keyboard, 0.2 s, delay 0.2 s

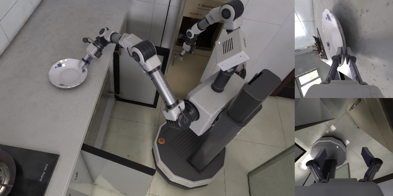R 383 1131 1160, 1 100 0, 75 0 66, 96. L -274 968 863, -59 56 -58, 41 83 39, 10. Camera 1832, 8 82 57, 100 -10 0

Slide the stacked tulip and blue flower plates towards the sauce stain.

L> z21
